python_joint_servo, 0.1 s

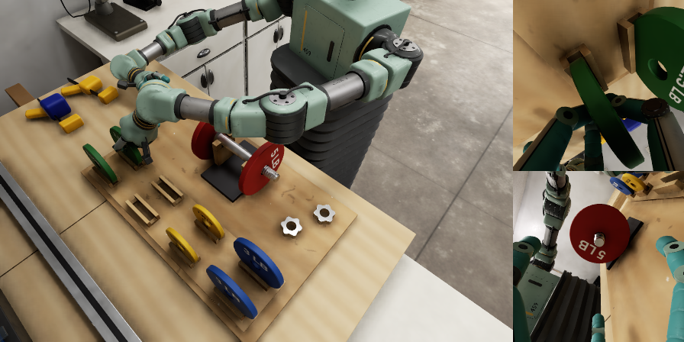R joints 61 39 -62 61 -57 106 -127, 531 -146 106, -25 97 0, 0 0 -100, 142, tips 0 -79 146, 68 40 147, -69 39 146. L joints 94 6 -98 59 -101 59 56, 697 -79 78, 37 -44 -81, 90 38 21, 6, tips 0 14 144, -9 6 137, 4 -7 142. Torso joints 477. Base. Camera 720 585 738, -33 -49 -81, -83 55 1
right.servo_j([1.070, 0.683, -1.077, 1.062, -0.995, 1.856, -2.220])
right.gripper.move(0.142)
right.move_thumb(0.000, -0.079, 0.146)
right.move_index(0.068, 0.040, 0.147)
right.move_middle(-0.069, 0.039, 0.146)
left.servo_j([1.644, 0.113, -1.702, 1.034, -1.758, 1.027, 0.981])
left.gripper.move(0.006)
left.move_thumb(0.000, 0.014, 0.144)
left.move_index(-0.009, 0.006, 0.137)
left.move_middle(0.004, -0.007, 0.142)
torso.move(0.477)
base.move(0.000, 0.000, 0.000)

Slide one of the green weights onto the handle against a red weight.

right.servo_j([1.068, 0.685, -1.076, 1.069, -0.994, 1.852, -2.216])
right.move_thumb(0.000, -0.078, 0.146)
right.move_index(0.068, 0.040, 0.146)
right.move_middle(-0.069, 0.040, 0.147)
left.servo_j([1.686, 0.119, -1.697, 1.047, -1.746, 1.062, 0.961])
left.gripper.move(0.026)
left.move_thumb(0.000, -0.007, 0.132)
left.move_index(-0.026, 0.014, 0.121)
left.move_middle(0.024, 0.014, 0.119)
